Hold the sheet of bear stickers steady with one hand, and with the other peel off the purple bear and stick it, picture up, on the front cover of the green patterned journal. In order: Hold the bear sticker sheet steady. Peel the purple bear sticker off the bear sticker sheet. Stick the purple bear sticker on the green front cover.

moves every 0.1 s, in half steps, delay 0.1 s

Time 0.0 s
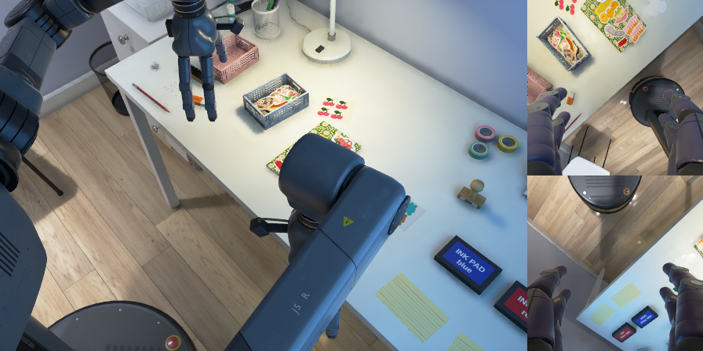C553 R507680335500600500508500600151t522413676i522587676m478587676r478413676e450619245 L457672442500600500492500400151t522588676i522412676m478412676r478588676e366651474

hold
R500504500 L500504500
R500514500e500514500 L500514500e500514500
R500528500e500530500 L500528500e500530500
R500540500e500540500 L500540500e498540499
R500550500e501542498 L500550500e496542498
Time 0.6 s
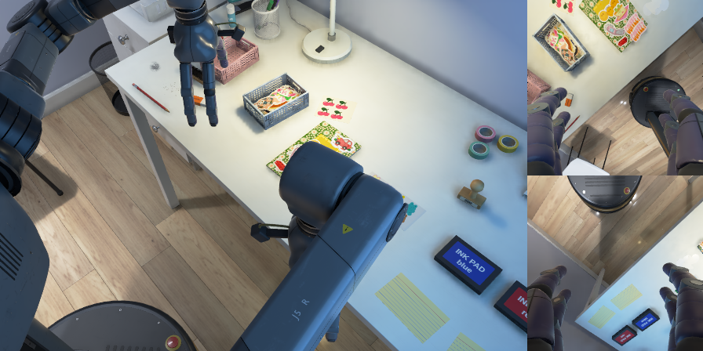C553 R507685335500600500508500600151t522413676i522587676m478587676r478413676e450623245 L457677442500600500492500400151t522588676i522412676m478412676r478588676e366654474

R498544499e501538498 L498542499e496538498
R498532499e500532500 L500532500e500532500
R500528500e500532500 L500530500e502532501
R500532500e500534500 L500532500e502534501
R500536500e500536500 L500534500e500534500
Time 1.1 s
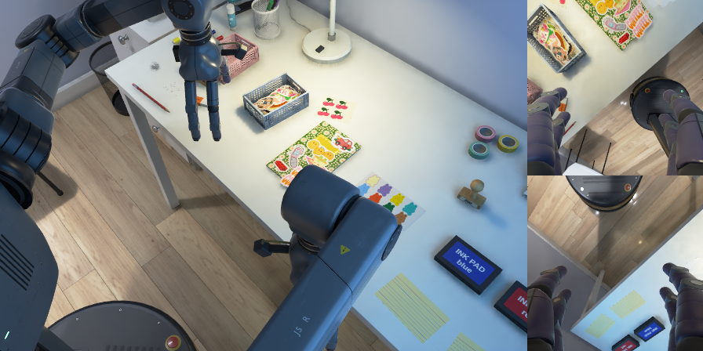C553 R507695334500600500508500600151t522413676i522587676m478587676r478413676e451633245 L457687442500600500492500400151t522588676i522412676m478412676r478588676e366665473

R500538500e500536500 L500536500e500536500
R500534500e500534500 L501534498e500536500
R500532500e500532500 L500532500e500532500
R500532500e500532500 L500532500e500532500
R498530499e500532500 L498530499e500532500
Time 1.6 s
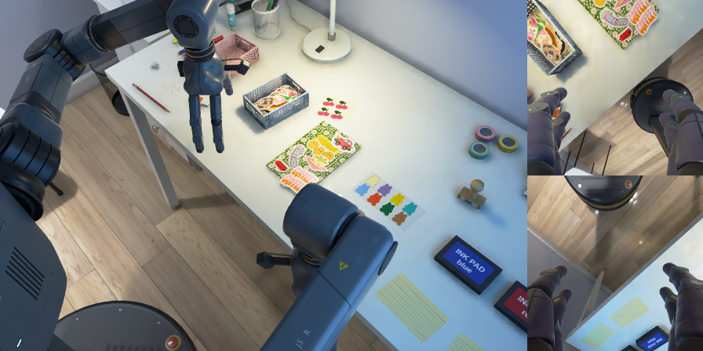C553 R507706335500600500508500600151t522413676i522587676m478587676r478413676e451643245 L457698442500600500492500400151t522588676i522412676m478412676r478588676e366674473

R498530499e500532500 L498530499e500532500
R500528500e500532500 L500528500e502532501
R500520500e499528502 L500520500e506530502
hold
hold
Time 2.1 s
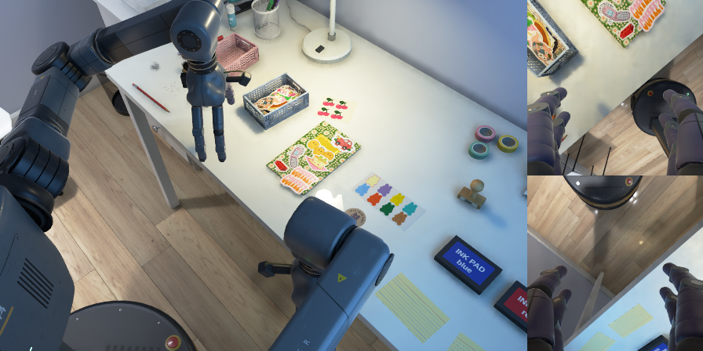C553 R507713335500600500508500600151t522413676i522587676m478587676r478413676e450651245 L457705442500600500492500400151t522588676i522412676m478412676r478588676e366683474

hold
hold
hold
hold
hold
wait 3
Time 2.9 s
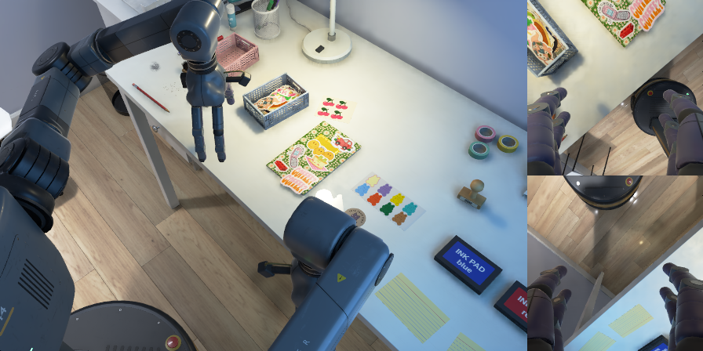C553 R507713335500600500508500600151t522413676i522587676m478587676r478413676e450652245 L457705442500600500492500400151t522588676i522412676m478412676r478588676e366684474

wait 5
L501500498
L503500497498500499500
L504502495
L505504493496500498500
L508504491494500498500
L511504489493500497500
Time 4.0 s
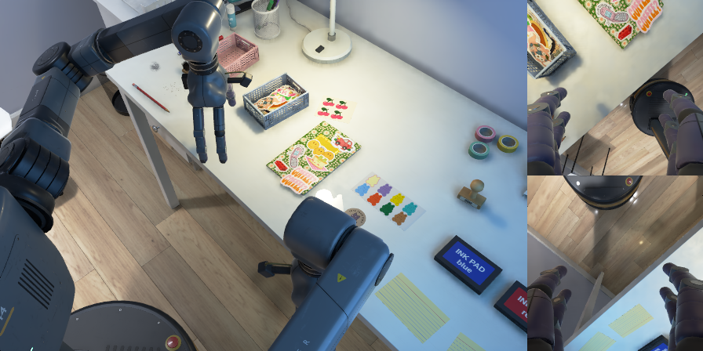C553 R507713335500600500508500600151t522413676i522587676m478587676r478413676e450652245 L458705441501600498492498400151t522588676i522412676m478412676r478588676e366684474

L512504488493500497500
L514504487491498496500e507510499
L518504484489498495500
L519506482489498495500
L520506478489498495500
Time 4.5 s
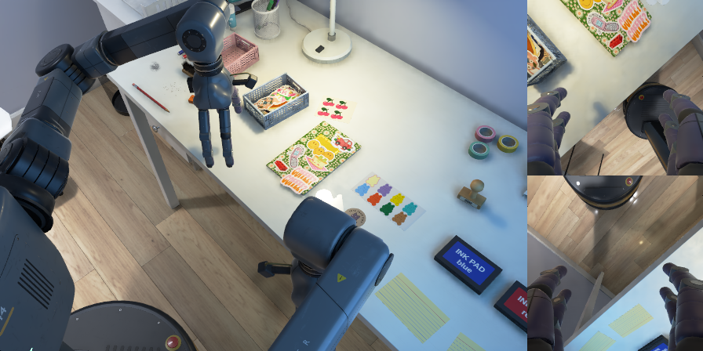C553 R507713335500600500508500600151t522413676i522587676m478587676r478413676e450651245 L462706437504599490493490401151t522588676i522412676m478412676r478588676e368685474

L521504476487498495500e504510500
L524504475485498494500e507514499
L526504474483498495500e509510499
L527504472481496494500e507510499
L529502469481496494500e504510500
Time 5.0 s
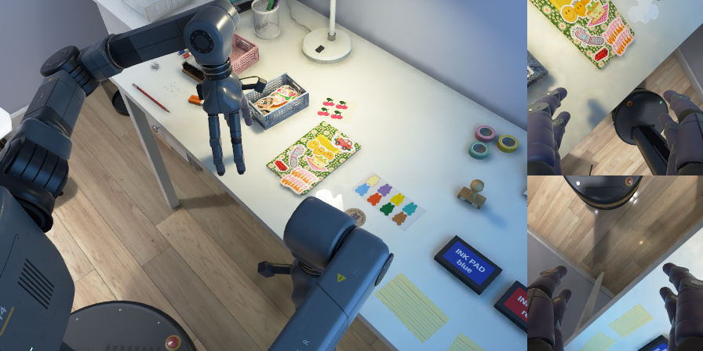C553 R507713335500600500508500600151t522413676i522587676m478587676r478413676e450652245 L468708430508597477494478403151t522588676i522412676m478412676r478588676e370686474

L529500467481496494500e509510499
L532498466479494493500e507512499
L536498467477492492500e505514498
L536496467476492494500e507512499
L536494466475492493500e514510497
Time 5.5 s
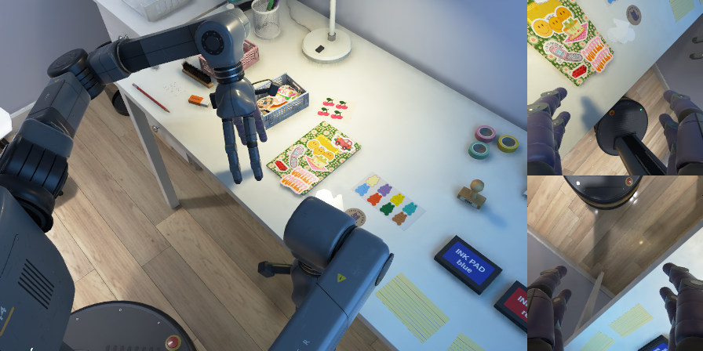C553 R507713335500600500508500600151t522413676i522587676m478587676r478413676e450651245 L478707420515590460498460409151t522588676i522412676m478412676r478588676e373689473

L541492465474490495500e512512498
L542492468474488495500e510514498
L542490468472488495500e512512497
L544488469471486496500e510512498
L547486470471486496500e514510497
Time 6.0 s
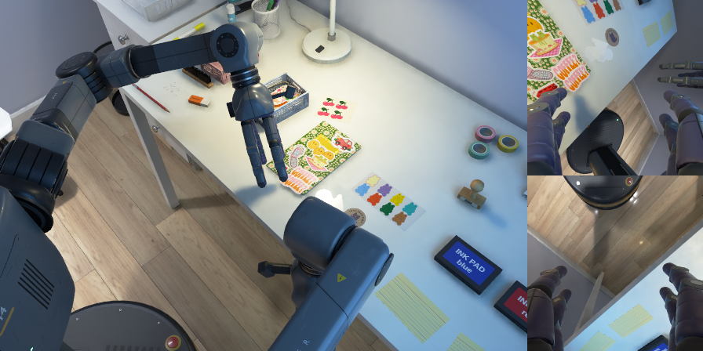C553 R507713335500600500508500600151t522413676i522587676m478587676r478413676e450651245 L488705411522579443503441420151t522588676i522412676m478412676r478588676e377691473

L549484473471484496500e517510496
L551482476470482498500e512514497
L552482479470482500500e514510497
L555484482470480500500e512512497
L557484488470478500500e512512497
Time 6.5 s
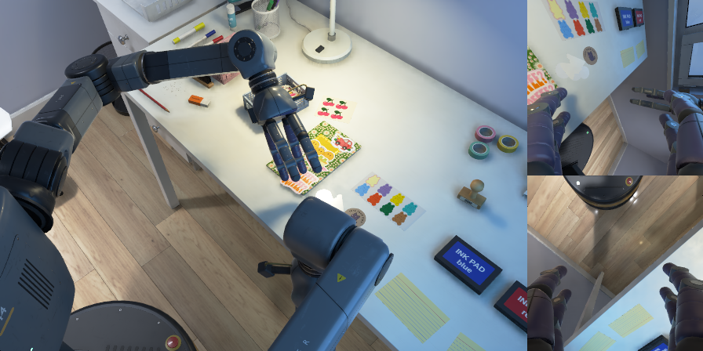C553 R507713335500600500508500600151t522413676i522587676m478587676r478413676e450652245 L504699403533559426514420442151t522588676i522412676m478412676r478588676e382692473

L560484493469476502500e512510497
L562486498470476505500e515512496
L565488506470474505500
L567492511470472505500
L567494516471472507500
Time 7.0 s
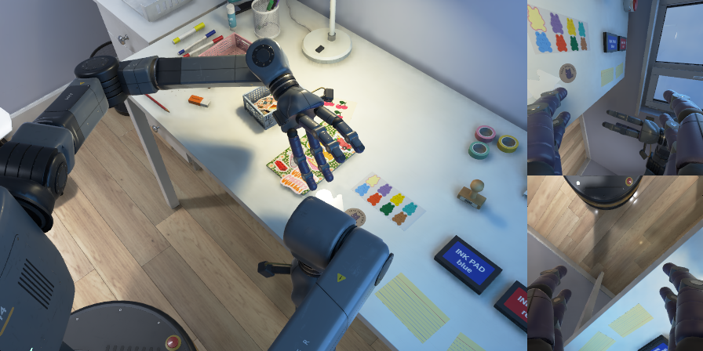C553 R507713335500600500508500600151t522413676i522587676m478587676r478413676e450651245 L521695401548538421527408472151t522588676i522412676m478412676r478588676e387693472

L569496523471470507500
L570498530471468507500
L568496533470468509500e515508496
L566488535468468508500e513494499
L562476537466468507500e511490500
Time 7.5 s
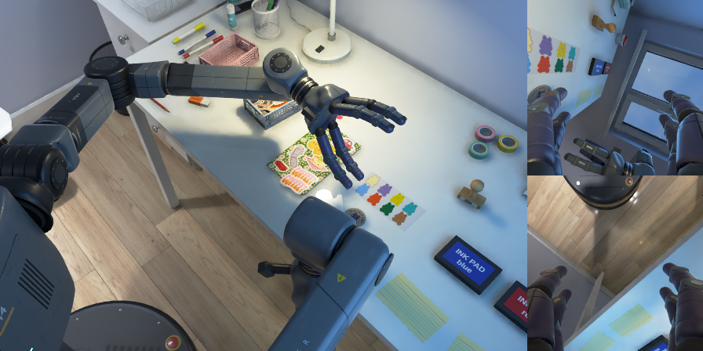C553 R507713335500600500508500600151t522413676i522587676m478587676r478413676e450651245 L541693408567522429538408507151t522588676i522412676m478412676r478588676e393693471

L556460537465468507500e508486501
L547444533464470504500e510482502
L538436527465476505500e507478503
L529432523465480505500e507476503
L523434523465480505500e503476503
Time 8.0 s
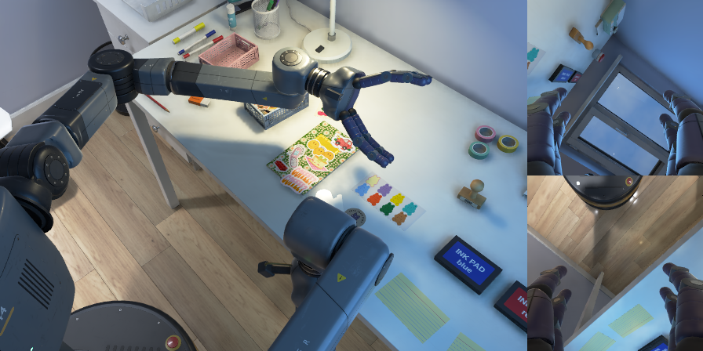C553 R507713335500600500508500600151t522413676i522587676m478587676r478413676e450652245 L556681419583506444537420547151t522588676i522412676m478412676r478588676e396688472

L516440520469482506500e498476504
L512446518468484508500e498476504
L510454517469486511500e498476504
L507464518470486513500e498476504
L506472518470486515500e496476505
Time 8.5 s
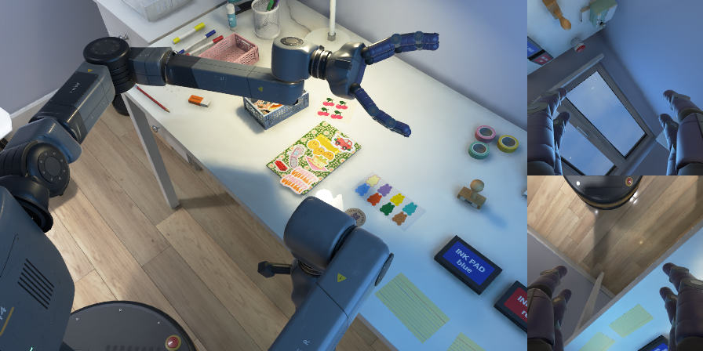C553 R507713335500600500508500600151t522413676i522587676m478587676r478413676e450652245 L561665425590497457534442574151t522588676i522412676m478412676r478588676e396680473

L502484516471488518500
L501494513474488521500
L499502513474488521500
L493512510475490524500
L491522507475492528500
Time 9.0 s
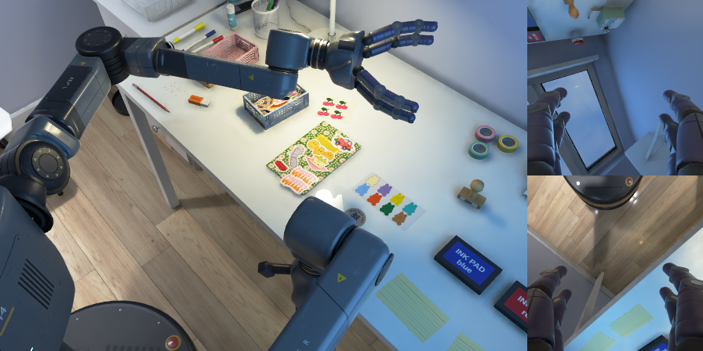C553 R507713335500600500508500600151t522413676i522587676m478587676r478413676e450652245 L561662430595503468532472591151t522588676i522412676m478412676r478588676e394674474

L488530502476492531500
L488542497477490534500
L495548491481490535500
Re498500499 L503546482488494534500e528522495
L513540475494496530500e543528490
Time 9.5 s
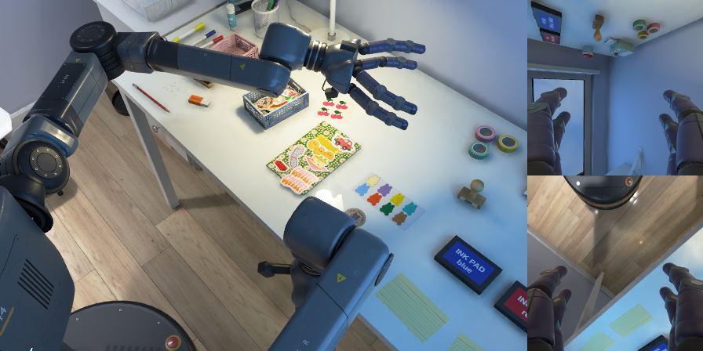C553 R507713335500600500508500600151t522413676i522587676m478587676r478413676e450652245 L559672430593524473527503596151t522588676i522412676m478412676r478588676e393672474

L524536465498496530500e564534484
L531528459504498526500
L531516463509498519500
L526508463511498515500
L525504461509500515500
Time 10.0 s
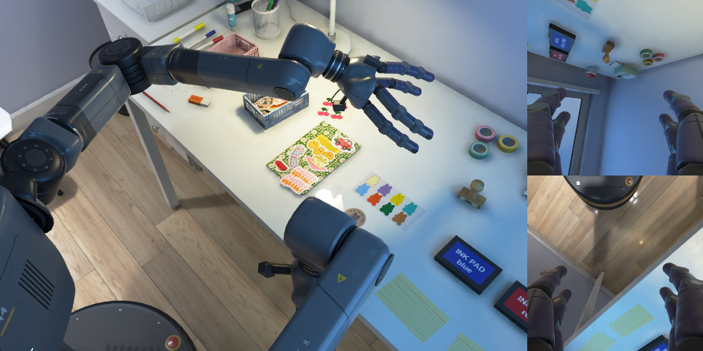C553 R507713334500600500508500600151t522413676i522587676m478587676r478413676e450652245 L565681422586545475523508597151t522588676i522412676m478412676r478588676e408681469

L524502458509500515500
R501500498 L521502455509498515500
L518502453508498517500
L514502452507496518500
L510506450504494521500e559490458
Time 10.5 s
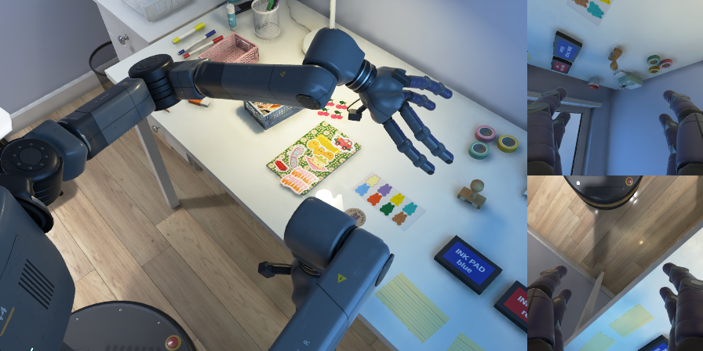C553 R507713334500600500508500600151t522413676i522587676m478587676r478413676e450652245 L571683410578559480522504597151t522588676i522412676m478412676r478588676e426685459

L507514453500488526500e555482458
L502522460494482530500e547478461
L497530471489478532500e537472468
L493534482486472533500e531470472
L489534491484466532500e528470475
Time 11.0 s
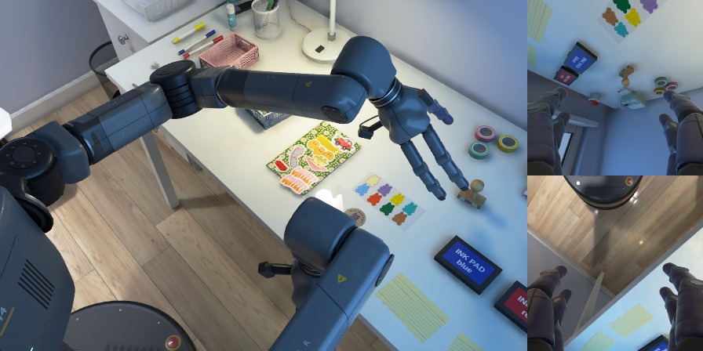C553 R507713334500600500508500600151t522413676i522587676m478587676r478413676e450651245 L572689399562577487507511599151t522588676i522412676m478412676r478588676e440681449

L487534499485464530500e519470482
L486532507486464529500e515474485
L485528511487464525500e511474489
L483524514490464524500e510474491
Re500500500 L484520517491464522500e508474491
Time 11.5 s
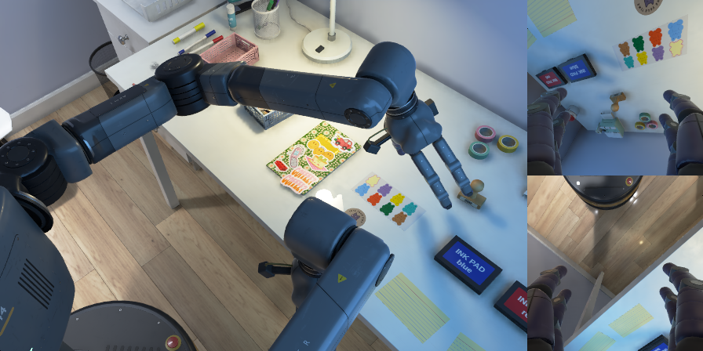C553 R507713334500600500508500600151t522413676i522587676m478587676r478413676e450651245 L568698399543590492473522594151t522588676i522412676m478412676r478588676e445673444

L483518519491466520500e505472493
L483514519491466520500e506474492
L485510520494466519500e507480488
L485508520496468516500e508480491
L485504520496468516500e503476493
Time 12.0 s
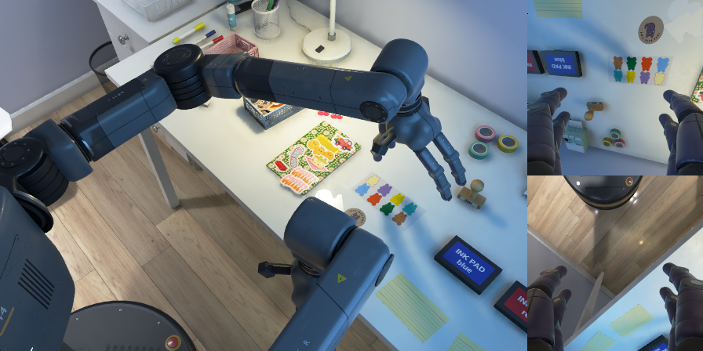C553 R507713334500600500508500600151t522413676i522587676m478587676r478413676e450652245 L563703404527596496438521576151t522588676i522412676m478412676r478588676e446666442

L484502522496470514500e502478494
L484500522497472512500e502484496
L485500520499472513500e500484496
L486498518499474513500e501484494
L488496517498476510500e503482493
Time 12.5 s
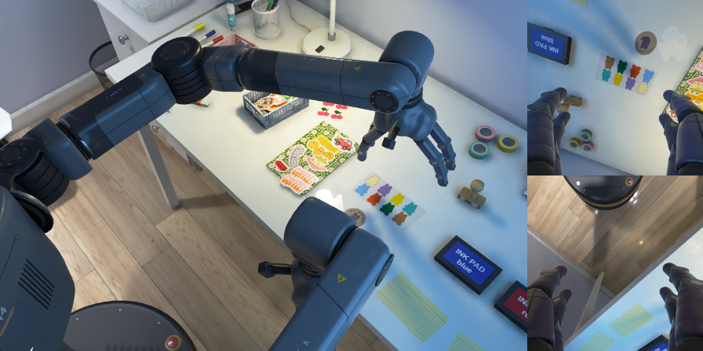C553 R507713334500600500508500600151t522413676i522587676m478587676r478413676e450651245 L558705411513599499415512551151t522588676i522412676m478412676r478588676e447661440

L487496514499478508500e499488497
L489496515499478506500e501488498
L489496515501480507500e500484496
L490494513499484506500e502488496
L491494511499484506500e502492496
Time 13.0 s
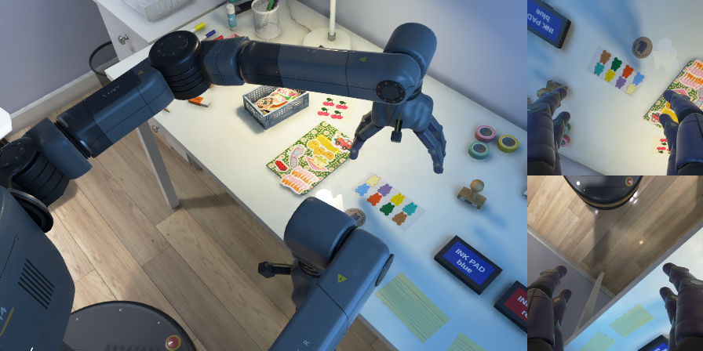C553 R507713334500600500508500600151t522413676i522587676m478587676r478413676e450652245 L555704415505600500405505531151t522588676i522412676m478412676r478588676e447657439

L493496510500486504500e502492496
L494496508500490504500e499494497
L495496507500490504500e499496497
L496498505501492503500e502492496
L497498503499494502500
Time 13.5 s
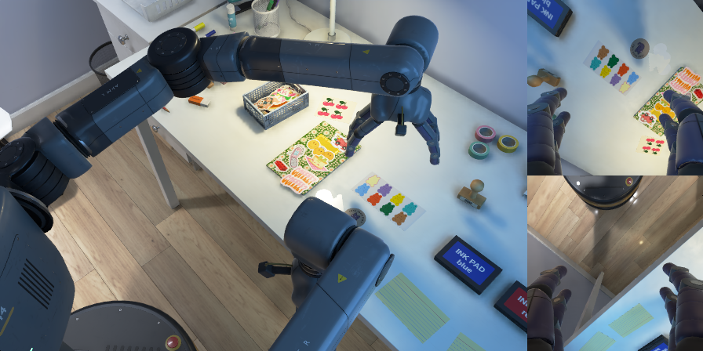C553 R507713334500600500508500600151t522413676i522587676m478587676r478413676e450651245 L553703418501600500402501519151t522588676i522412676m478412676r478588676e447655439

hold
L499498502
hold
hold
hold
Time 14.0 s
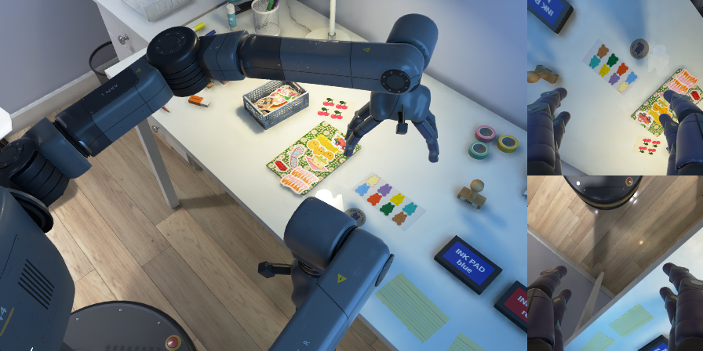C553 R507713334500600500508500600151t522413676i522587676m478587676r478413676e450651245 L552702419500600500401500516151t522588676i522412676m478412676r478588676e447654439

R501496503501498498500t500508500i500492500m500492500r500508500 Lt500492500i500509500m500509500r500491500
R503490503502496496500t500512500i500488500m500488500r500512500 L500502500t500488500i500512500m500512500r500488500
R507486509504494495500t500511500i500489500m500489500r500511500 L500504500t500489500i500511500m500511500r500489500
R513488514506490492500t500508499i500490499m500490499r500510499 L498506499t500492500i500511500m500511500r500489500
R519490521507486490500t500505500i500489500m500489500r500511500 L498508499t500494500i500511500m500511500r500489500
R523490527507486488500t500505500i500489500m500489500r500511500 L500510500t500495500i500511500m500511500r500489500
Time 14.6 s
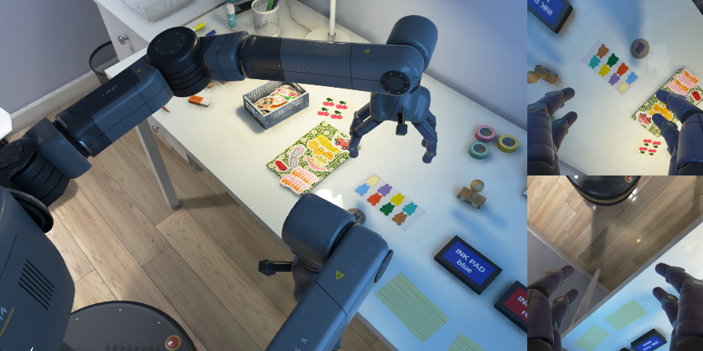C553 R509711337504600503502497600128t522426676i522574676m478574676r478426676e450651245 L552703419500600500401500516129t522574676i522426676m478426676r478574676e447655439

R528490531509484484500t500506500i500488500m500488500r500512500 L500512500t500494500i500511500m500511500r500489500
R530492532510482482500t500508500i500489500m500489500r500511500 L500514500t500493500i500511500m500511500r500489500
R530494532509482484500t500508500i500489500m500489500r500511500 L500514500t500492500i500511500m500511500r500489500
R532496533511482485500t500508500i500488500m500488500r500512500 L500514500t500492500i500511500m500511500r500489500
R531496535512480483500t500509500i500488500m500488500r500512500 L499514502t500491500i500512499m500512499r500488499
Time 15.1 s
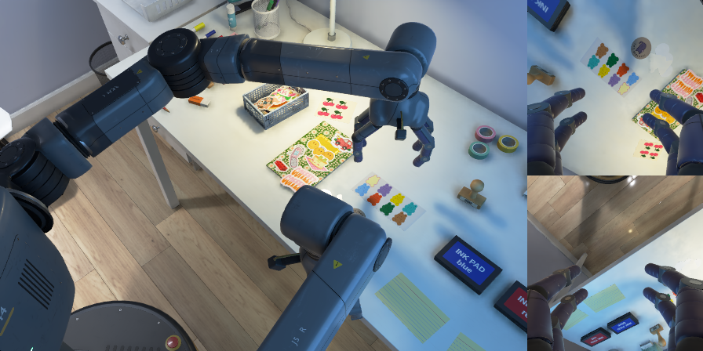C553 R517708345516598512485490598101t522436676i522556676m478556676r478444676e451652247 L552707418500600500401500516101t522564676i522444676m478444676r478556676e447656439

R531498535510480482500t500509500i500488500m500488500r500512500 L500512500t500491500i500512493m500512493r500488493
R531498535510482482500t500509500i500488500m500488500r500512500 L499512497t500491500i500512487m500512487r500488487
R531500535512482483500t500509500i500488500m500488500r500512500 L498514499t500491500i500512482m500512482r500488482
R532500533512482483500t500511500i500488500m500488500r500512500 L500514500t500489493i500504492m500504492r500496492
R531502535512482483500t500512500i500495500m500495500r500505500 L500514500502500501500t500488487i500503492m500503492r500497492
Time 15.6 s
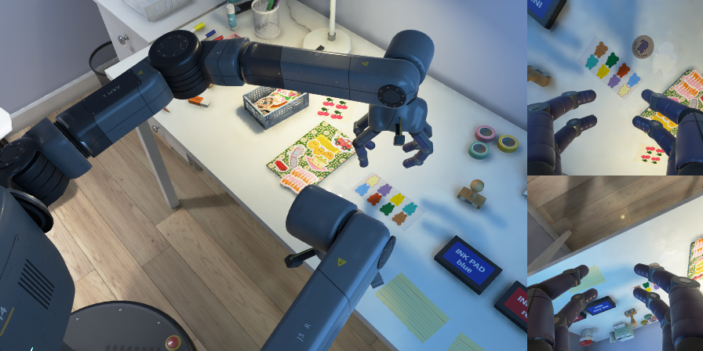C553 R525708355526593524467485593072t522449676i522540676m478540676r478460676e452655249 L552710419500600500401500516070t522551676i522462667m478462667r478538667e446658440

R531502535511482485500t500512500i500494500m500494500r500505500 L500514500t500488483i500502497m500502497r500498497
R531502535509482484500t500512500r500504500 L500512500t500490491i500504497m500504497r500496497
R529504534510480482500t500503499i500495499m500494499r500506499 L500512500t500491501i500512495m500512495r500488495
R532504533512482483500t500511497i500481495m500481495r500519495 L500512500t500501502i500500499m500500499r500500499
R531506535512482483500t500502499i500497499m500497499r500503499 L500512500t500500495i500498500m500498500r500502500
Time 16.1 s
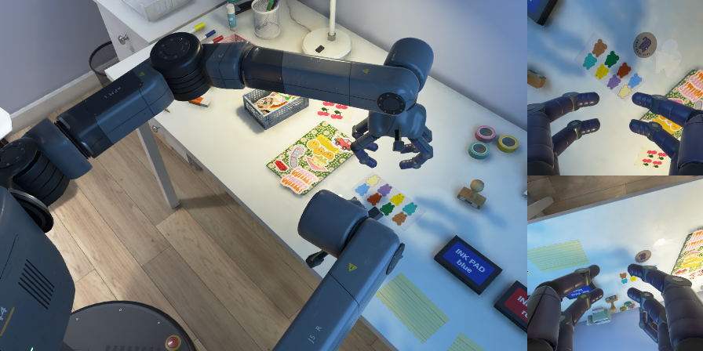C553 R535708366535585539446484583043t522467676i522529676m478529676r478471676e454661252 L552715419500600500401500516042t522532661i522470656m478470656r478530656e446659440

R531506535510482482500t500511498i500488497m500489497r500511497 L500514500t500502494i500494502m500494502r500506502
R529508534510482482500t500499502i500509503m500510503r500491503 L498514499
R531508535512482483500i500508502m500508502r500492502 L498514499t500500498
R531510535512480483500 L500514500
R531512535512480483500 L500514500
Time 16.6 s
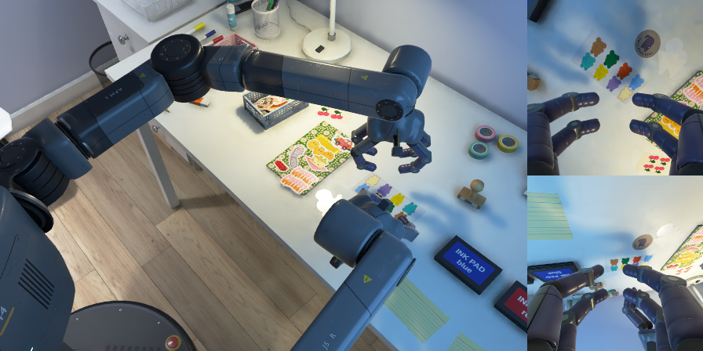C553 R544710377539575554430486570033t522473676i522524675m478525675r478475675e455669257 L552719419500600500401500516045t522533657i522468656m478468656r478532656e446661441

R528512536512482483500 L500512500
R528514536511482485500 L500512500e497496501
R527514533511482485500 L500512500
R524516530509484484500 L500510500
R521516526508486486500 L500510500
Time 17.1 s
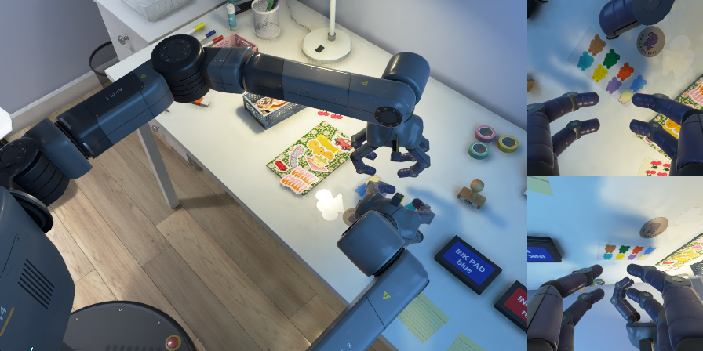C553 R553713387537564568417491554038t522471676i522528676m478528676r478472676e456680265 L552722419500600500401500516045t522532656i522468656m478468656r478532656e446661441

R518516525507488488500 L500510500
R517516522507490488500 L498508499
R514514519507490490500 L498506499
R509514515506492492500 L500506500
R506514511505494493500 L500506500
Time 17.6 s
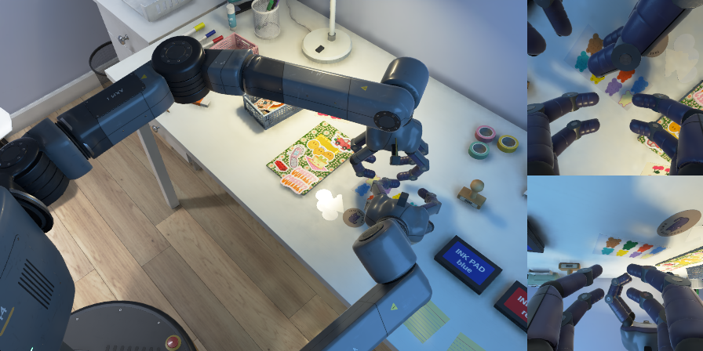C553 R558717394535555576410497543038t522471676i522528676m478528676r478472676e455688275 L552725419500600500401500516045t522532656i522468656m478468656r478532656e446662442

R505510509504496495500
R502506505502498496500 L500502500
R501504503
R500500500
hold
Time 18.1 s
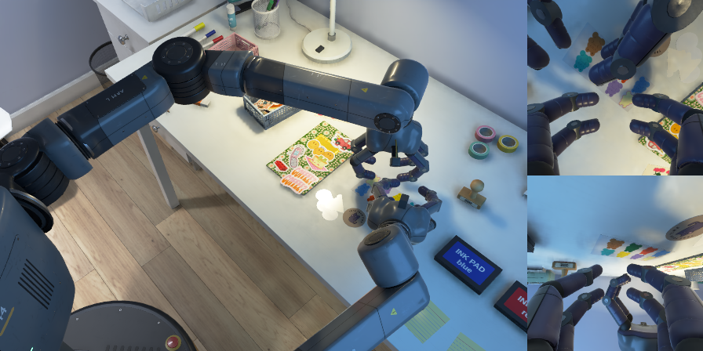C553 R559720396534552579408500540038t522471676i522528676m478528676r478472676e454692278 L552726419500600500401500516045t522532656i522468656m478468656r478532656e446662441

hold
hold
hold
R501510498 L500504500
R504520495 L501508498
R504524495 L501512498
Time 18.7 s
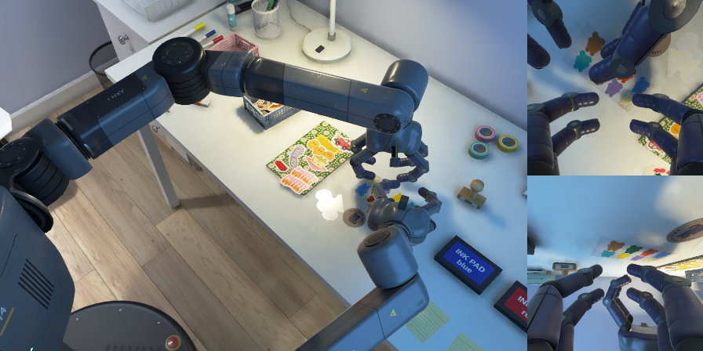C553 R559721396534552578408500540038t522471676i522528676m478528676r478472676e454692278 L552727419500600500401500516045t522532656i522468656m478468656r478532656e446662441

R501524498 L501514498
R500522500 L501512498
R500518500 L502512496
R501516498 L502510496
R501514498 L501508498
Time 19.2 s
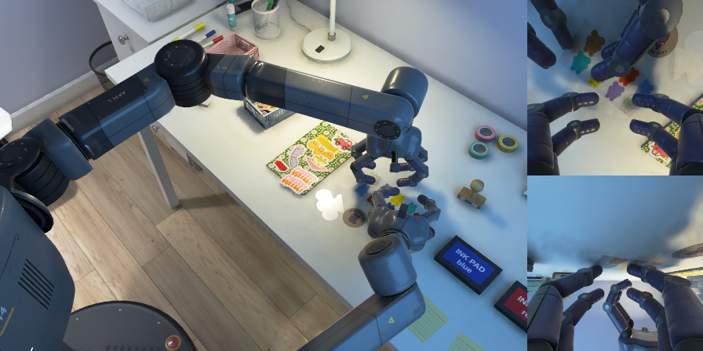C553 R559727396534552579408500540038t522471676i522528676m478528676r478472676e453695279 L553730418500600500401500516045t522532656i522468656m478468656r478532656e447664441

R498514499500498500500
hold
hold
hold
R501520498t500501500i500501501 L505508498501500498500
R501524498 L509516493502500496500
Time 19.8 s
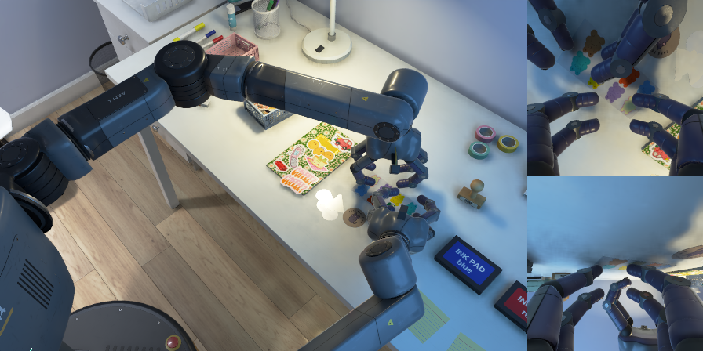C553 R559727396534551579408500539038t522471676i522528675m478528676r478472676e453696279 L553731418500600500401500516045t522532656i522468656m478468656r478532656e447664441

L511520494502500496500
R500526500 L510518496502498496500
Rt501501499 L507512499
Ri500502501 L504508500501500498500
L502508501
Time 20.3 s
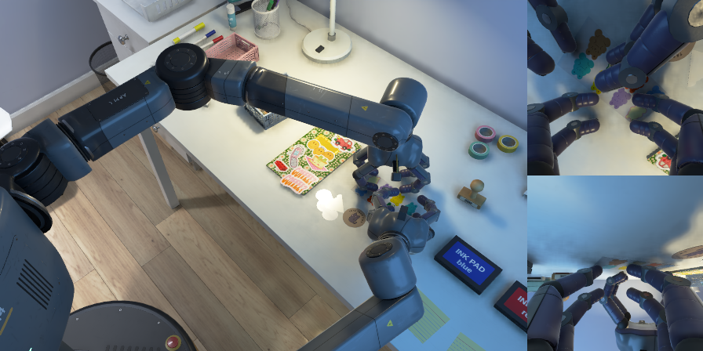C553 R559727396534550580408499539038t522471676i522528675m478528676r478472676e453696280 L554735417503600502401502515045t522532656i522468656m478468656r478532656e447666440

L502510501
R501524498 L502510501
Rt501502500i500503502 L503510499
L504510500
L506510501
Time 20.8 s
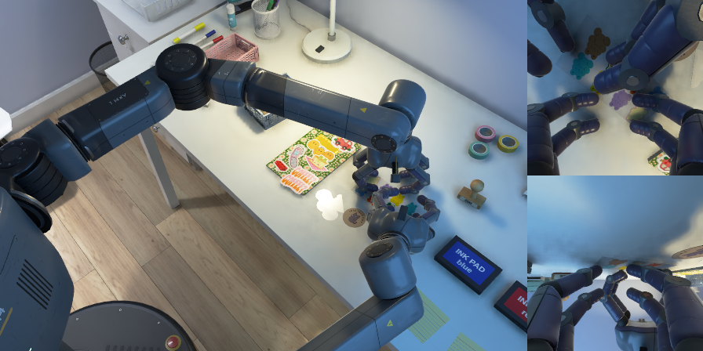C553 R559727396533550580408499539038t522471675i522528675m478528676r478472676e453696280 L554736417503600502401503515045t522532655i522468656m478468656r478532656e447666441

L507510499
Ri500504502 L507510499
L506510501t500500501
Lt500500501
hold
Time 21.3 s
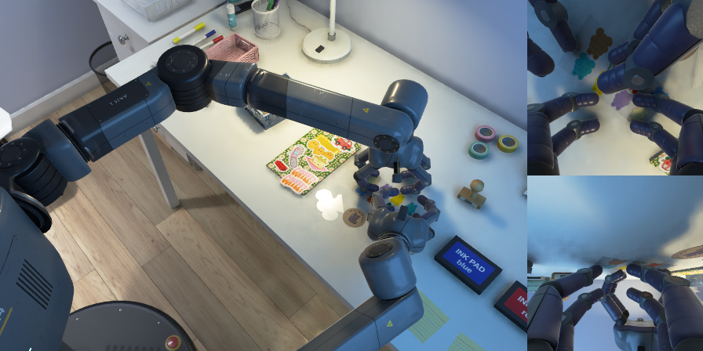C553 R559727396534550580408500539037t522471676i522528676m478528676r478472676e453696280 L555736416503600502401503515046t522533655i522468656m478468656r478532656e448666440

Rt501501500 L504510500r500501500
Ri500505501
L506510501t500499501
hold
Lr500499500
L506510501t500498501
hold
Lt500497501
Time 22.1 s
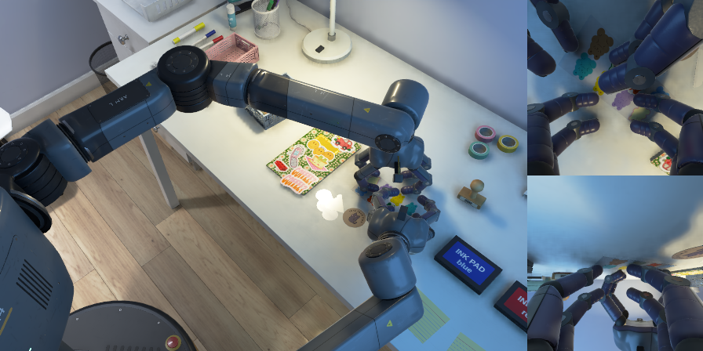C553 R559727396534550580408500539037t522472676i522528676m478528676r478472676e453696280 L555736416503600502401503516047t522534656i522468656m478468656r478533656e448666439

hold
Rt501500501i500505502 L506510501t500496501
hold
L507512499
L509512499t500495500
Ri500506501
L509512499
R500526500497500501500t501499500 L507510499
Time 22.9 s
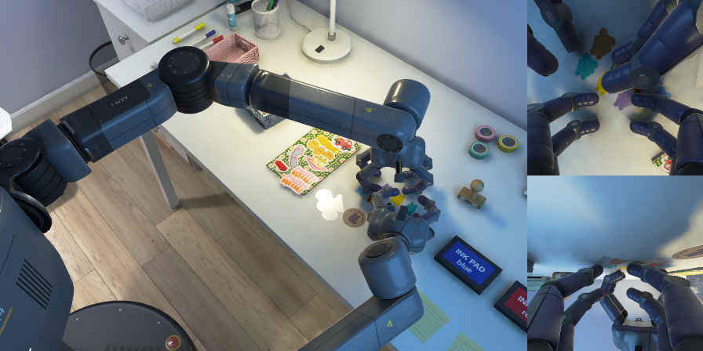C553 R559727396534550580408500539037t522472676i522528676m478528676r478472676e453696279 L556736416503600502401503516043t522530656i522468656m478468656r478532656e449666439

L506510501500498500500t500500501
L506508502500484500500
L502506505501468498500t500501501e498494504
L501506509501462498500
Rt500498500 L501506509500462500500t500502501
